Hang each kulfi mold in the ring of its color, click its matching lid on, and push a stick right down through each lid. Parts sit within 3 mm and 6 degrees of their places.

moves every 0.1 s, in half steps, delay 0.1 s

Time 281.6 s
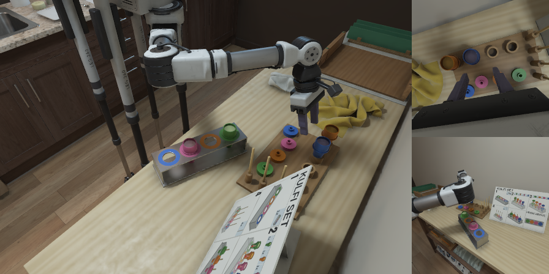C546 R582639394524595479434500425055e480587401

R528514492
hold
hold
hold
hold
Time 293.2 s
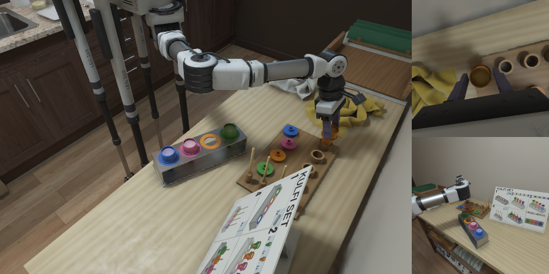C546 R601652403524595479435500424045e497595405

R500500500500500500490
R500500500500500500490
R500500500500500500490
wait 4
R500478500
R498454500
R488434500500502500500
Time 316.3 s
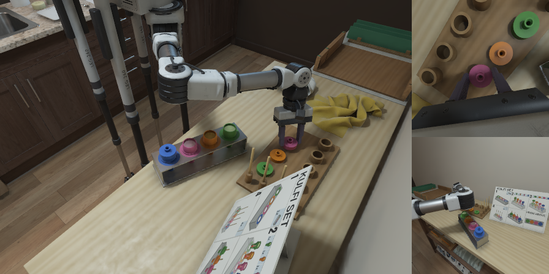C546 R569661404505596471401500483050e476595399

R408436487500492500500
R400448487500492502500
R394458486500490502500
R390464486500490502500
R388468486500490502500
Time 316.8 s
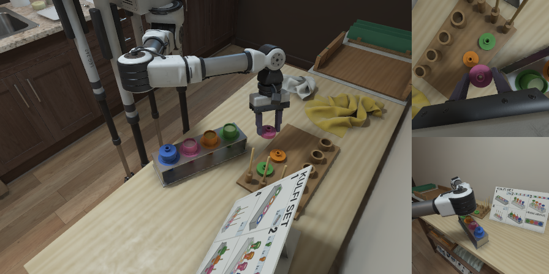C546 R544647401508595471403500475050e447588401

R388470486500490502500
R388474486500490500500e377506546
R388476486500490500500e379514554
R388478484502488502500
R386480484502488502500
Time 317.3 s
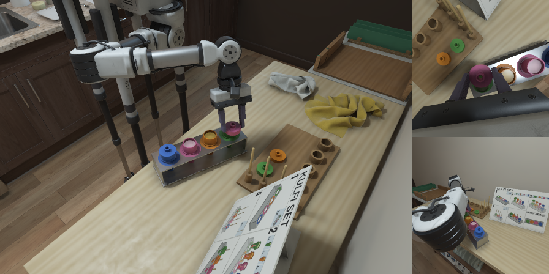C546 R515639397510595472406500466050e416590414

R386486486500490500500
R390494486500490500500
R412508489500492502500
R438520493
R470518496500498502500
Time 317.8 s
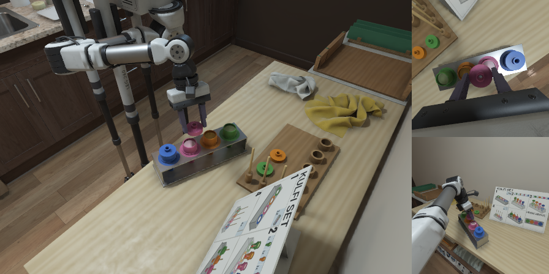C546 R489638394513595473409500458050e394596433

R490508498
hold
hold
R504508490
R508518482
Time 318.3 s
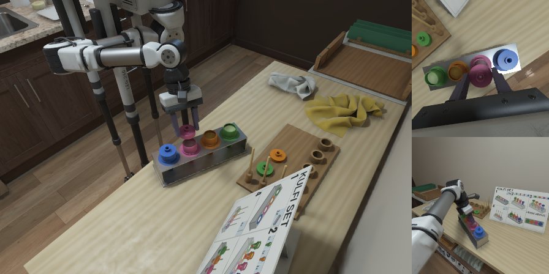C546 R486640393512596473410499457050e393597434

R510524480
R508524484
R504520490
R502518496
R500518498
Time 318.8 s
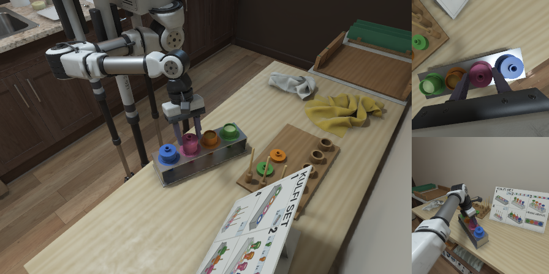C546 R488646390512596473410500457050e395600431

R500518500
R500520498
R500520498
R502524496
R502530496
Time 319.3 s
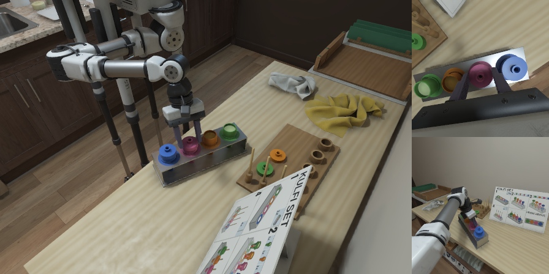C546 R488649390513595472410500457050e395602432

R502528494
R502522496
R500506498
R500494500
R500484500
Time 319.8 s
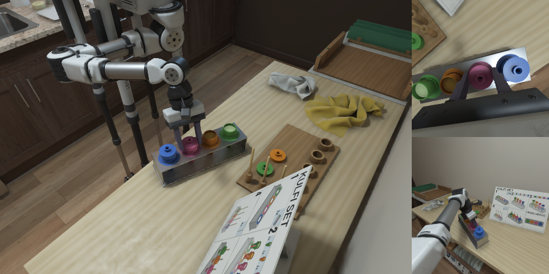C546 R488650390512596473410500457050e395602432

R500476502
R500482502
R500492500
hold
hold
R498514502
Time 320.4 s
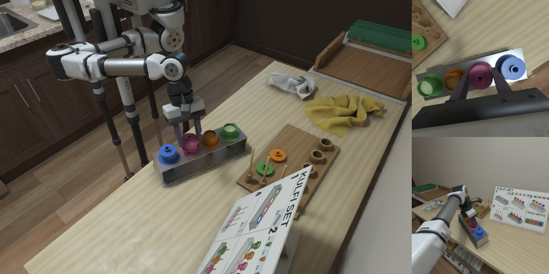C546 R488646390512596473410500457050e395600431

R498526502500500500510
R500522500500500500507
hold
hold
R500496502
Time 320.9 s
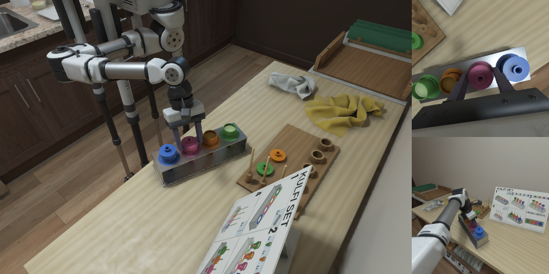C546 R488650390512596473410499457060e395602432

R502476506
R508456512500498500500
R538448517500494500500
R570456519500488500500
R596478517500484500503
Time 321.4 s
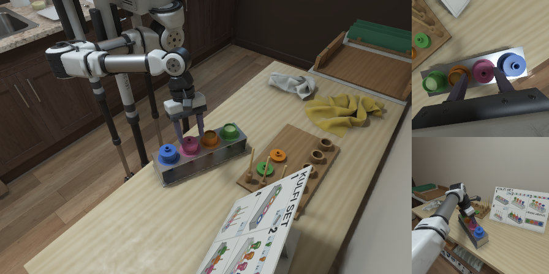C546 R493641393513596473411499455057e400596426

R606498510500484500500
R608514506500486500500
R606522504500486498504e593510437
R606528502500484498500e591512445
R604530502500484498500e593512453
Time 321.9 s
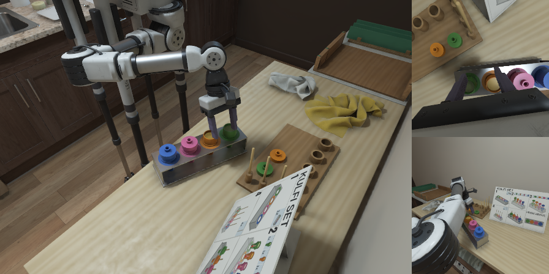C546 R520643395516596476418499443061e423595409

R604532502500486500500e595516457
R604532502500486500500e595518463
R604534502500484498500e594516471
R598538503500486498500
R578538501500490498500
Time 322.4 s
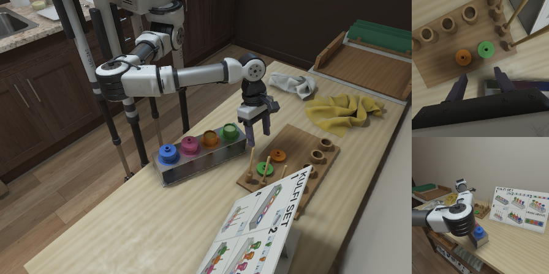C546 R547652395519596478426500432061e448599400

R552532499500492500500
R526520500
hold
hold
hold
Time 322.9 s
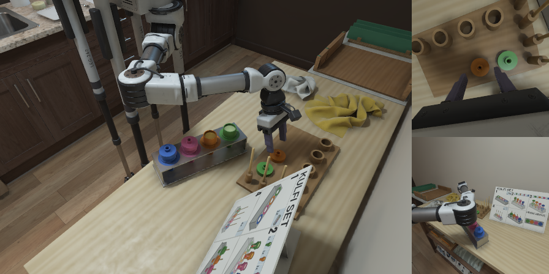C546 R557657395520596479430500429061e455601399

hold
R504518496
R510536492
R512546490
R510542492
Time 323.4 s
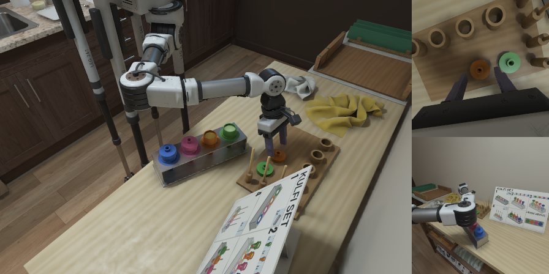C546 R558663394520596480430500429061e456604399

R506530494
R504520496
R502510496
R502504498
hold
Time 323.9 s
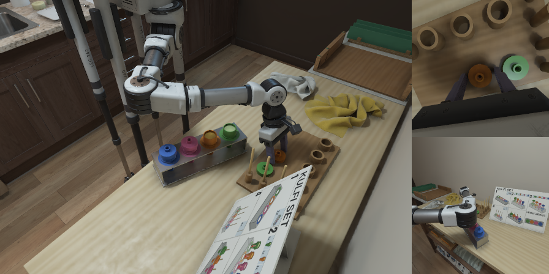C546 R559668393520596479430500429061e457606398

R500500502500500498460
R500500502500500498460
R500500500500500500460
hold
hold
